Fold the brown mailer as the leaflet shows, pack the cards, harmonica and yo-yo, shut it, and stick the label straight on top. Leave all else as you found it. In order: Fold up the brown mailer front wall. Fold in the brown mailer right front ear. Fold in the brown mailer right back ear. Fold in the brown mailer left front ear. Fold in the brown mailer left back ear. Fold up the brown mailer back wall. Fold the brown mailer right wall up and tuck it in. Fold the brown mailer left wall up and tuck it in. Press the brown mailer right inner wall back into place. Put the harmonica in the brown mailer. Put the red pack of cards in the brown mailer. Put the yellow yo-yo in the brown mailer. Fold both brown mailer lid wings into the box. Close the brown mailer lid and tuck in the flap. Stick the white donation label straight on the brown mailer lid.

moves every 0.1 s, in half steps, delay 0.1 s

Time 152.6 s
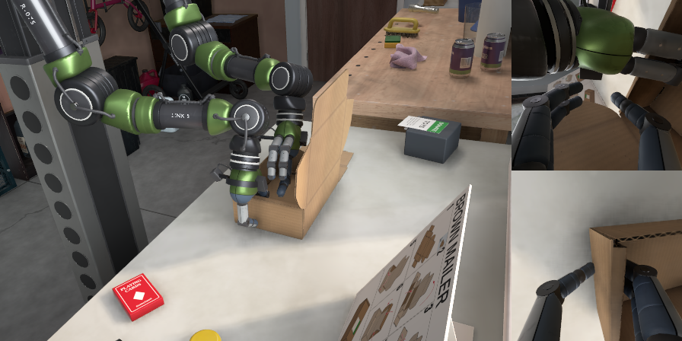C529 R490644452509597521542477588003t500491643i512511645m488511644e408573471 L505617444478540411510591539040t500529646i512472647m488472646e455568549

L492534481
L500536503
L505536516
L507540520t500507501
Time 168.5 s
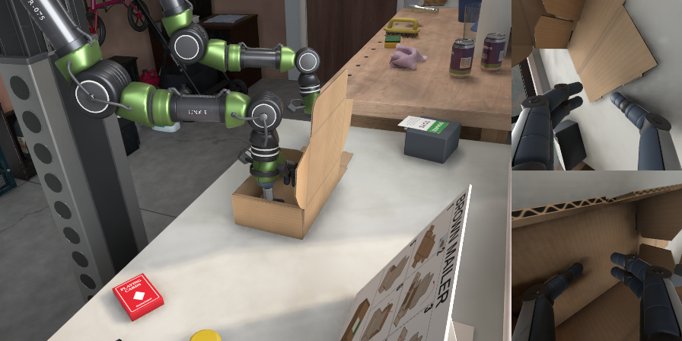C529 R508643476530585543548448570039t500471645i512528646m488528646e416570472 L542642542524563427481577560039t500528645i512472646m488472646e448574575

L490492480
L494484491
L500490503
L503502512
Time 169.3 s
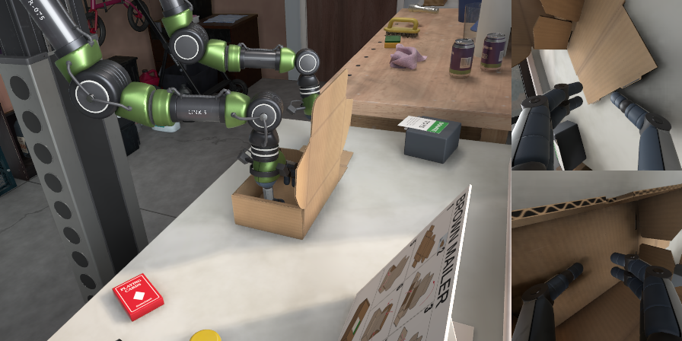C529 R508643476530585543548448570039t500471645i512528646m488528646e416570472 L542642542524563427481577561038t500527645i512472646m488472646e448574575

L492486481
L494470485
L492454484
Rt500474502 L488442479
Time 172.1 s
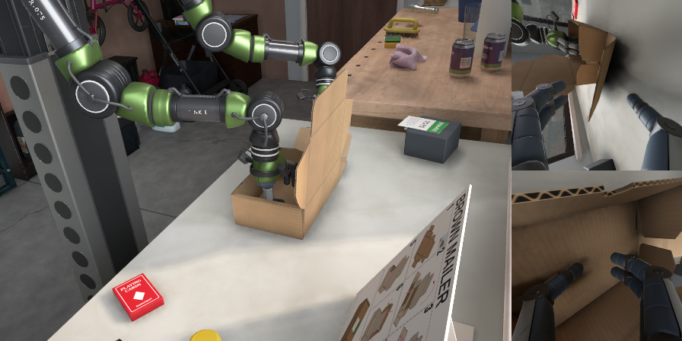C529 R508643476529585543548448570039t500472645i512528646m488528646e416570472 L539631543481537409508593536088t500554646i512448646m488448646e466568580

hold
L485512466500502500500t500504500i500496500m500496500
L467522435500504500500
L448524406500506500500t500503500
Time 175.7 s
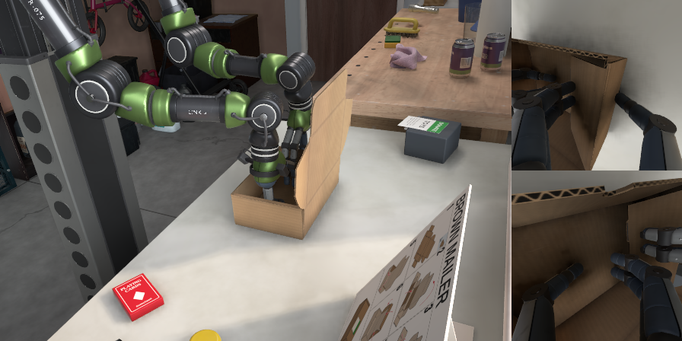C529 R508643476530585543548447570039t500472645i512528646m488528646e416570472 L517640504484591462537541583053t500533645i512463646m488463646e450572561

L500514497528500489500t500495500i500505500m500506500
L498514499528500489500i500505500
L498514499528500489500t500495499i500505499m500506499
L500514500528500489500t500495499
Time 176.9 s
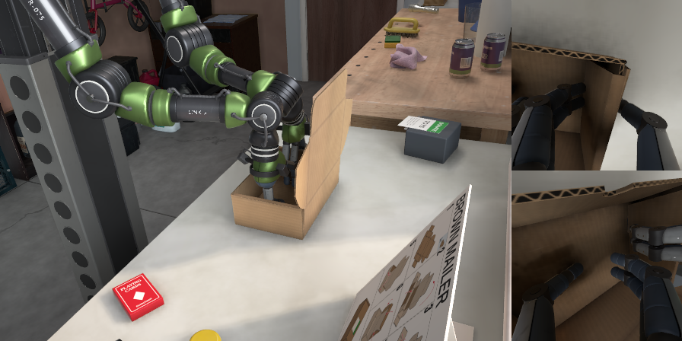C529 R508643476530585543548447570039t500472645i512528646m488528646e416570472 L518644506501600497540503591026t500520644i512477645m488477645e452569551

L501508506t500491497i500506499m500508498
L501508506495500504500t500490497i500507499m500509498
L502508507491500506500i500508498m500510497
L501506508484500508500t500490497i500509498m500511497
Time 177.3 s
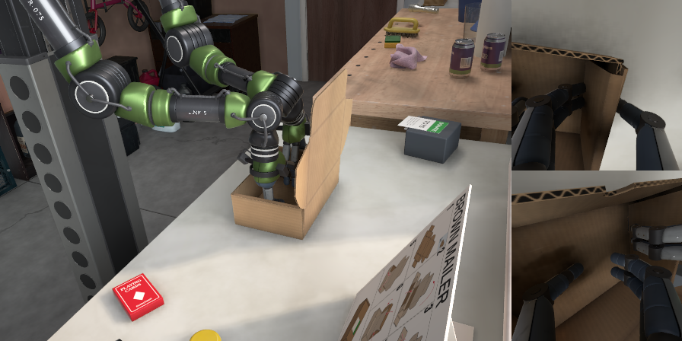C529 R508643476530585544548447570039t500472645i512528646m488528646e416570472 L518644506500600495541505591024t500518643i512477646m488477646e452570552

L503506510482500511500t500489497i500510498m500512497
L501504508479500512500i500511497m500513496
L502504507479500512500t500489496i500513496m500515496
L501502506479500512500t500489496i500515495m500517495
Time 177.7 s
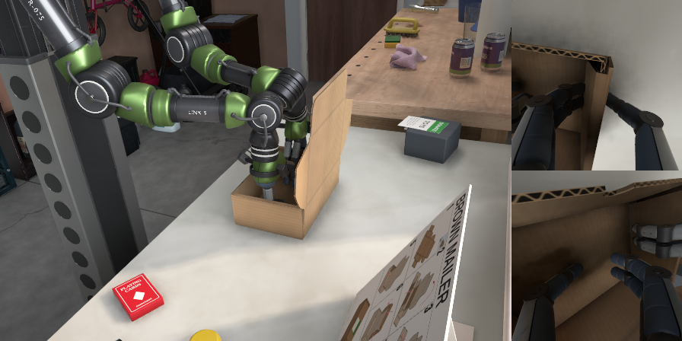C529 R508643476530585544548447570039t500472645i512528646m488528646e416570472 L518644507495599485540516590022t500516643i512477646m488476646e451570555

L501502506477500510500
L501500506480500510500t500488496i500516495m500519494
L501500506481500508500
Rt500473502 Lt500487495i500517494m500520493
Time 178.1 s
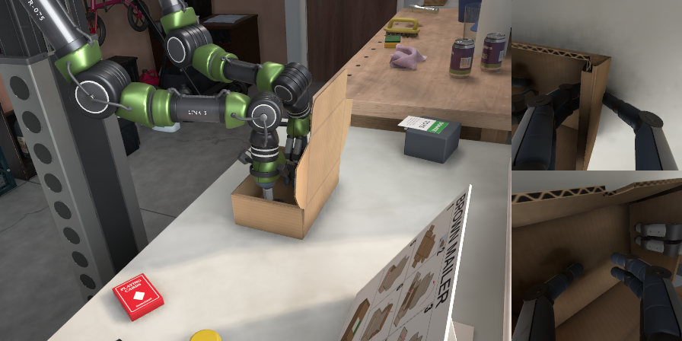C529 R508643476530585544548447570039t500472645i512528646m488528646e416570472 L518644507490596474539528588020t500515642i512478646m488477647e450571558

hold
L500500503t500486495i500519493m500521492
hold
Lt500485494i500520492m500522491
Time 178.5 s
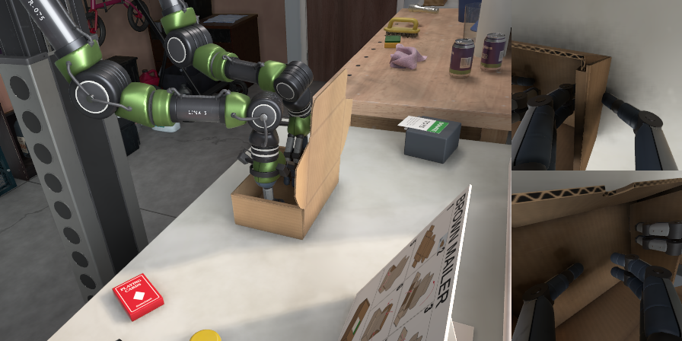C529 R508643476530585544548447570039t500472645i512528646m488528646e416570472 L518644507488595470539532586019t500514642i512478646m488478647e450572559

hold
Lt500484493i500520492m500523490
hold
hold
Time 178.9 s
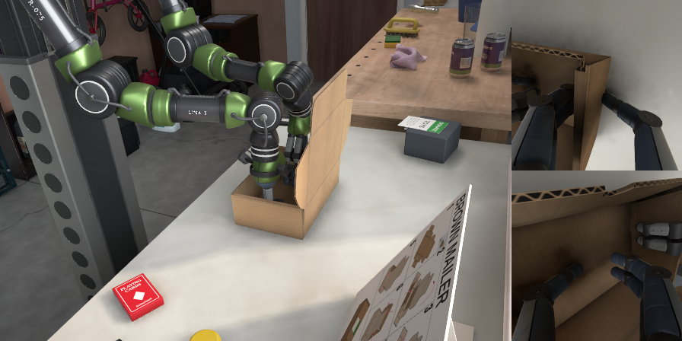C529 R508643476530585543548447570039t500472645i512528646m488528646e416570472 L518644507488595470539532586018t500514642i512479646m488479646e450572559

hold
hold
hold
hold
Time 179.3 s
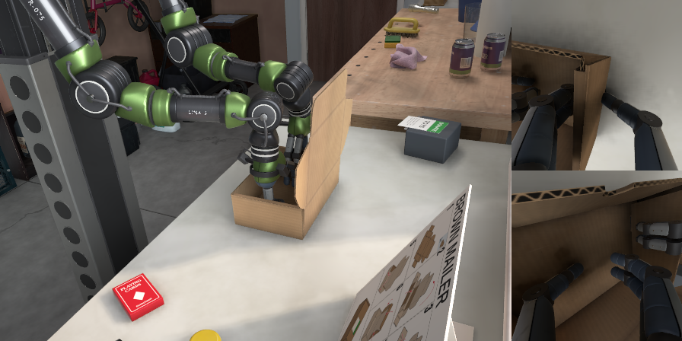C529 R508643476530585543548447570039t500472645i512528646m488528646e416570472 L518644507488595470539532586017t500514642i512480646m488479646e450572560

hold
R492522497506498495500
R492522494513498492500t500472502 Lt500490497i500514495m500516494
R492522494518498489500 Lt500495500i500509497m500511496
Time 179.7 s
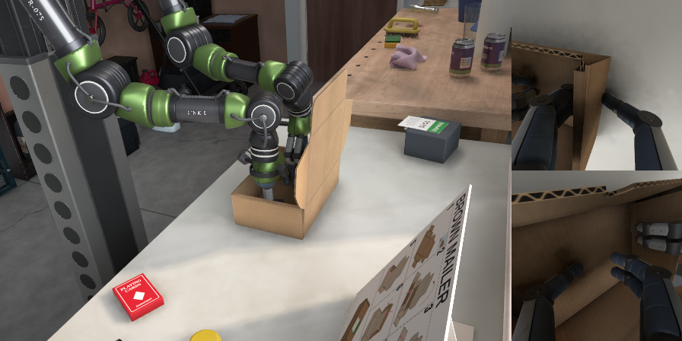C529 R508643476531583546547445569039t500472645i512528646m488528646e415570472 L518644507488595470539532586017t500514642i512480646m488480646e450572560

R492522494517500488500 L500500500t500499501i500507498m500509497
R492522497512500491500 L496498495510498497500t500501501i500505498m500507497
L494498488520498493500t500502501i500503499m500505498
R496522499 L494502485530500487500t500503501i500501499m500503498
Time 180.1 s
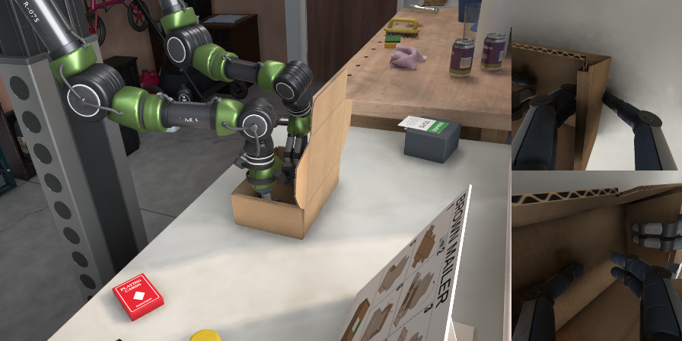C529 R508642476535578551544438565038t500472645i512528646m488528646e413571471 L518644507489596473539529588019t500516644i512481646m488480646e450572559

L494506488534500485500i500499500m500501500
L496510489536500485500i500498500m500499500
L497512490534500485500t500495499i500501500m500500501
Rt500471501 L500508497t500487495i500507498m500507498
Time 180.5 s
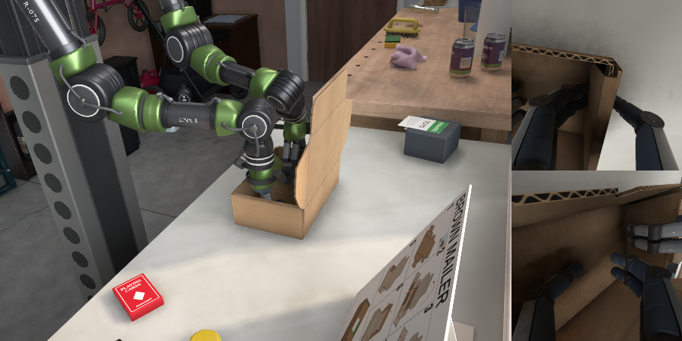C529 R508642476535578552544438565038t500472645i512528646m488528646e413571471 L517645506499600495540505591022t500520645i512481645m488481645e452569552

L502504501505500496500t500478490i500515495m500515495
L504502505493500502500t500476488i500515494m500517493
L504500505487500508500t500476489i500517494m500519493
L504500505484500508500t500479491i500515495m500517494
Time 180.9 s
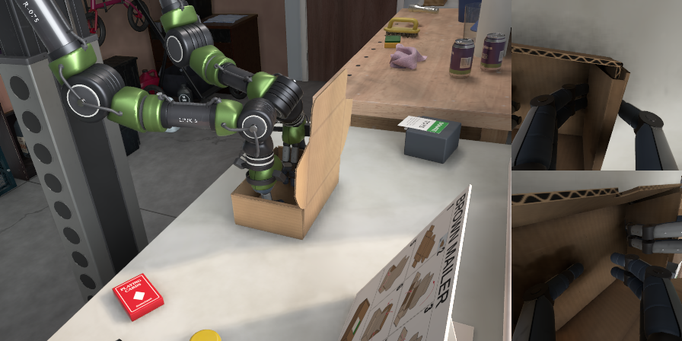C529 R508642476535578552544438565038t500472645i512528646m488528646e413571471 L518645506500600496540504591018t500517643i512482645m488481645e452569552

L504498505481500508500t500486495i500511497m500513496
Rt500470501 L502498504480500510500i500511496
L502496504478500509500m500514495
L502496504477500510500t500487495i500513495m500515494
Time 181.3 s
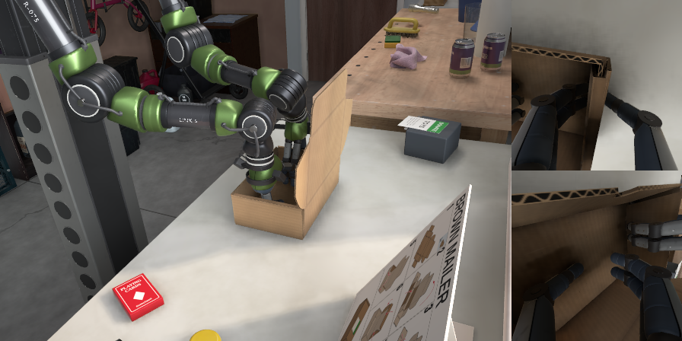C529 R508642476535578552544438565038t500472645i512528646m488528646e413571471 L518645507494599485540516590016t500515643i512482646m488481646e451570555

L502496504478500509500
L502496504480500510500i500514495m500515494
L503496502482500507500
Lt500485494i500515494m500517493
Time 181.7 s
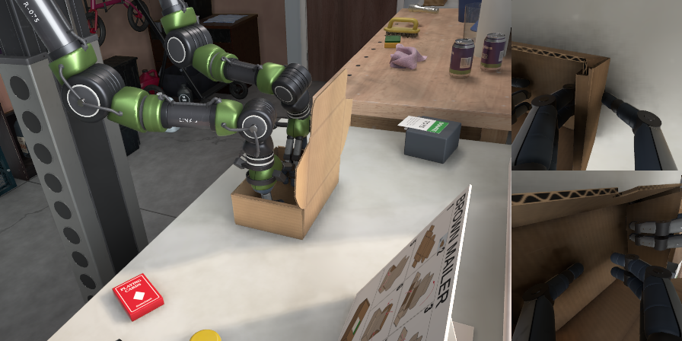C529 R508642476535578552544438565038t500472645i512528646m488528646e413571471 L518645507489595472538530587014t500514643i512483646m488482646e450572559

L502496501493500502500t500483492i500517492m500519492
Rt500469501 Lt500484494i500516493m500518493
Lt500488496i500512495m500514495
Lt500486494i500513494m500515493
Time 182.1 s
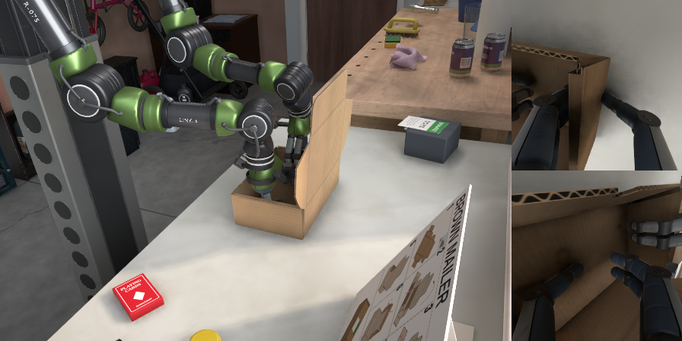C529 R508642476535578552544438565039t500472645i512528646m488528646e413571471 L518645508488594470538533586012t500513643i512485645m488484646e450572560

Lt500488495i500511495m500513494
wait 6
Rt500468500 Lt500489496
L500494500
hold
L500494503t500487496i500513495m500515494
Rt500469501 Lt500484494i500515494m500517493
Lt500482492i500517492m500519491
L500496500t500480490i500519491m500521490
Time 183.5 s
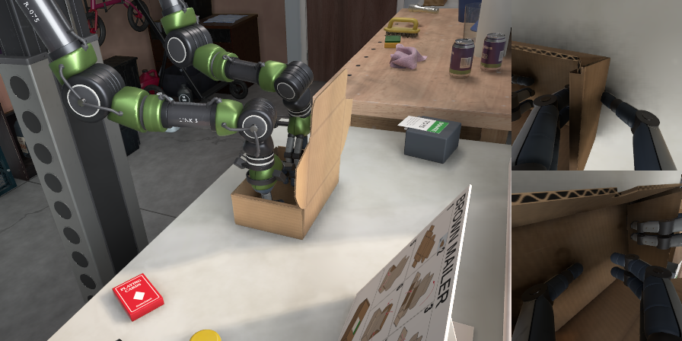C529 R508642476535578552544438565039t500472645i512528646m488528646e413571471 L518645508488594470538533586011t500513644i512485645m488485646e450572560

hold
Lt500479490i500518492
Rt500470501 Lt500479490i500514494
L500494500
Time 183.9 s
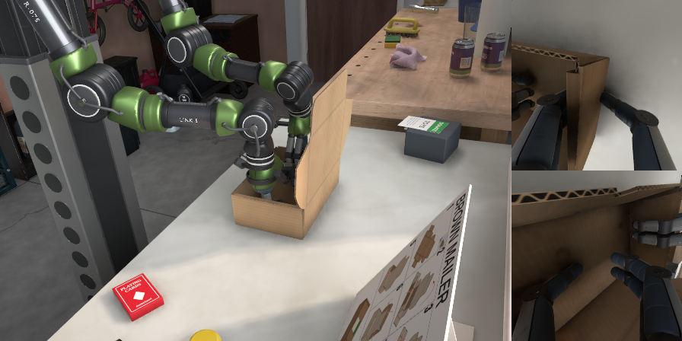C529 R508642476535578552544438565039t500471645i512528646m488528646e413571471 L518645508488594470538533586005t500512644i512490644m488490644e450572560

L504494505
L506492512m500516492
L507492518
L509490522
L510490520t500483492i500518491m500520490
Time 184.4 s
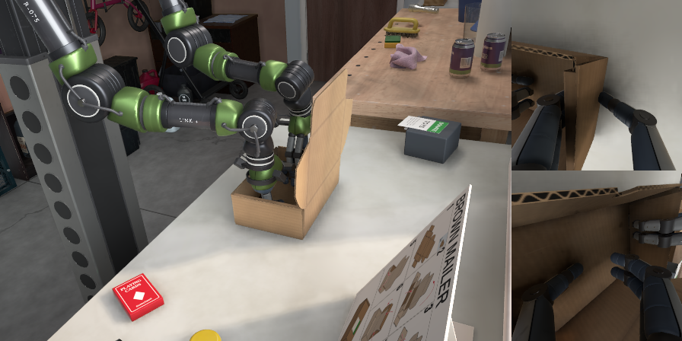C529 R508642476535578552544437565039t500472645i512528646m488528646e413571471 L519644509487594469538533586004t500508643i512487646m488486646e450572560

L508492516t500482489i500518491m500519491
Rt500470501 Lt500484490i500519491
hold
hold
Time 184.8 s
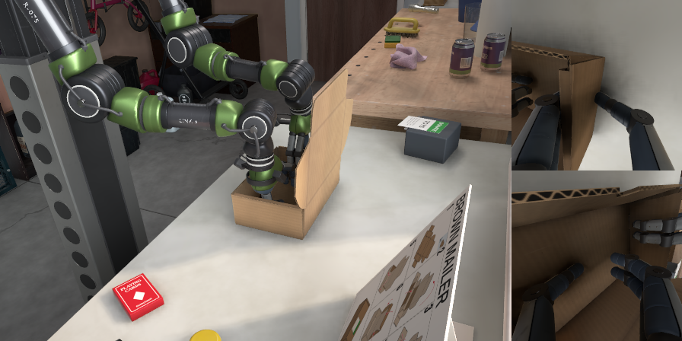C529 R508642476535578552544437564038t500472645i512528646m488528646e413571471 L519644510487594469538533586003t500504641i512484647m488484647e450572561

hold
L499496504
R494516498 L497500498503500500500
R494494501 L495500494508500496500
R496470499504500498500 L494500491514500495500
R505450496512500491500t500473501 Li500519491
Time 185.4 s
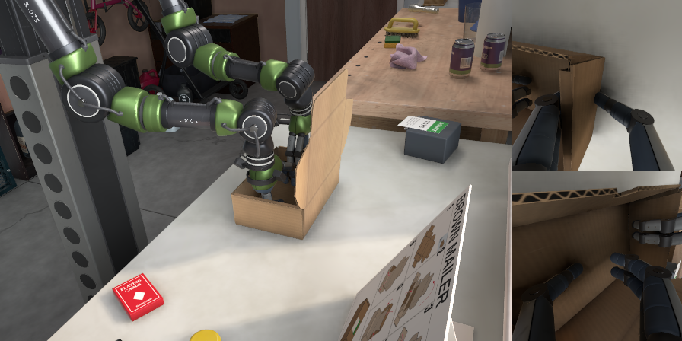C529 R508641476535578552543437565045t500466646i512528646m488528646e412571471 L519644509489595472539530587002t500504641i512485646m488484647e450572560

R514438491522500484500t500482500 L496500495507500498500t500490495i500514494m500516493
R527432491530502477500t500495500
R533434493534502475500t500519500 L496500499t500487493i500516493m500518493
R536438495537502475500t500524499 Lt500488493i500515493m500517493
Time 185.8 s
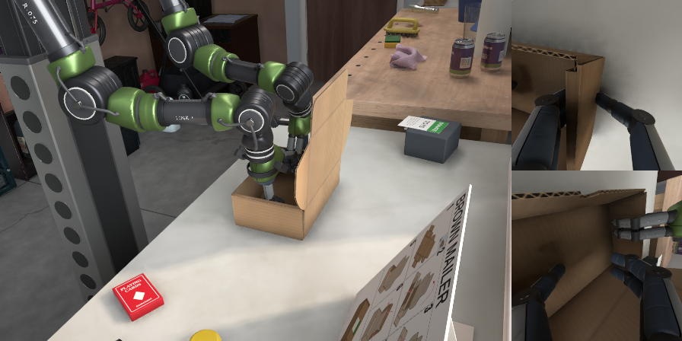C529 R511632475541569559539428557066t500445647i512528646m488528646e411572470 L519644508490596476539526588003t500505641i512485646m488484646e450572559

R538440496536502475500t500521498 Lt500491496i500512495m500513495
R541444506534502475500
R544452521530504480500
R549468555t500502500
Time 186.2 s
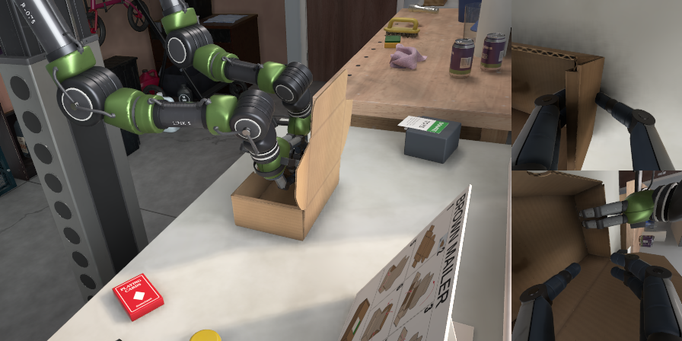C529 R518622475550549571528413540042t500469645i512528646m488528646e412571467 L519644508490596476539526588003t500505641i512485646m488485646e450572559

R550484586505502496500
R552496607497500500500
R552502614495500504500
R552502614495500504500 Lt500488494i500514494m500515494
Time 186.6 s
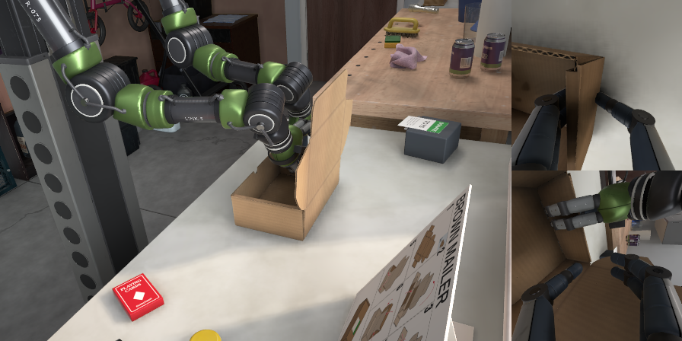C529 R527618487553542574525409534040t500471645i512528646m488528646e417570469 L519644508490596476539526588003t500505641i512485646m488485646e450572559

R549504607495500504500 Lt500486492i500516493m500517493
R533516573 Lt500484490i500518492m500519491
R515530536 Lt500484491m500519492
R498538503
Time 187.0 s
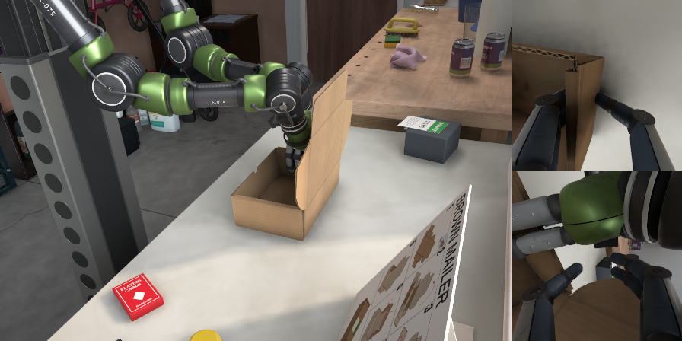C529 R536620505552545573527411536040t500471645i512528646m488528646e426566474 L519644508490596476539526588003t500504640i512485646m488484646e450572559

R491536488
R489540484497500500500 Lt500487493i500516493m500517493
R491542486496500502500t500489502 Lt500485491i500518492m500519491
R492542487494500505500t500483504 L499504502500500500500
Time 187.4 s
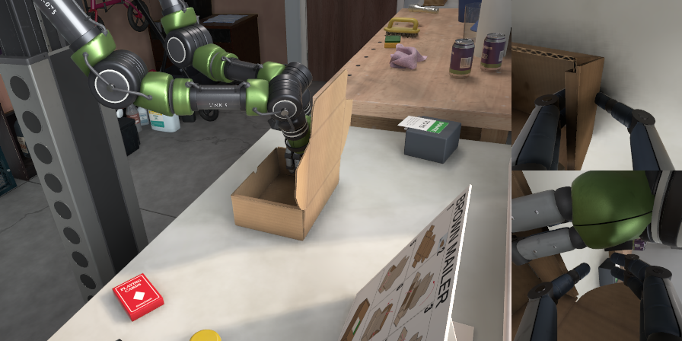C529 R535623504552545572526411537027t500484642i512528646m488528646e426566474 L519644508490596476539526588003t500505640i512485646m488484647e450571559

R494544488490500510500t500476505 L499508502
R493546490486498512500t500470507 L499512502t500485492
R493548492486498512500t500464507 L499516502
R493546492488498509500t500459507
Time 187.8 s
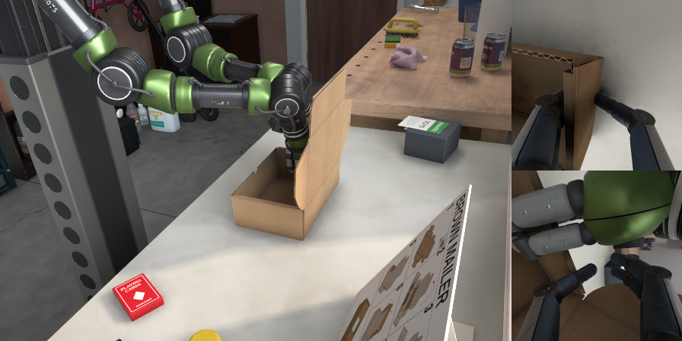C529 R535626503550553568531415543018t500492639i512528646m488528646e430564475 L519645508491596475539526588002t500503639i512485646m488484647e451571558

Rt500454507
R504504498503500500500t500454508i500496500m500496500 L504504498t500488494m500521491
Rt500450507 L504504498502500501500
hold
